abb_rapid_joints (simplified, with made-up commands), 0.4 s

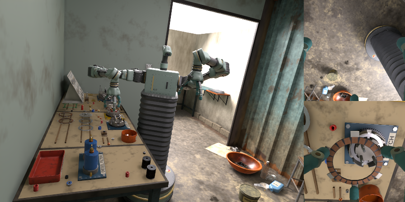R joints 91 67 -85 126 -124 115 112, 384 -319 147, 0 1 -100, 3 100 1, 94, tips 0 -53 147, 49 28 147, -48 27 147. L joints 123 37 -100 89 -108 125 -82, 495 216 343, 0 0 -100, 0 -100 0, 142, tips 0 82 147, 71 -41 147, -71 -41 147. Torso joints 391. Base. Camera 1654 51 550, -97 -7 -24, -10 99 13
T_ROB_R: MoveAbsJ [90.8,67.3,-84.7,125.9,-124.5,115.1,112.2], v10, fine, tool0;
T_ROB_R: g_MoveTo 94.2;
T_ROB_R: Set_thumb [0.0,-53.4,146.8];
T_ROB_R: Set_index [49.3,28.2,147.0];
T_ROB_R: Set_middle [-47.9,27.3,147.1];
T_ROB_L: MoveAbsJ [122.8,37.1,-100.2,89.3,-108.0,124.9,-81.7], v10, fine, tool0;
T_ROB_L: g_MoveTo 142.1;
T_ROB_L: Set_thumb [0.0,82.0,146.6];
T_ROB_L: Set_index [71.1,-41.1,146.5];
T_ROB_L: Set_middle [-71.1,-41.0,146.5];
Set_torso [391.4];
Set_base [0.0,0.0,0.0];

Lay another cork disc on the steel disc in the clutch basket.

T_ROB_R: MoveAbsJ [87.8,62.2,-85.7,129.8,-126.1,112.0,126.0], v150, fine, tool0;
T_ROB_R: g_MoveTo 79.4;
T_ROB_R: Set_thumb [0.0,-39.4,145.7];
T_ROB_R: Set_index [30.4,17.1,145.0];
T_ROB_R: Set_middle [-30.1,17.0,145.1];
T_ROB_L: MoveAbsJ [122.8,37.2,-100.1,89.4,-108.0,124.9,-81.6], v10, fine, tool0;
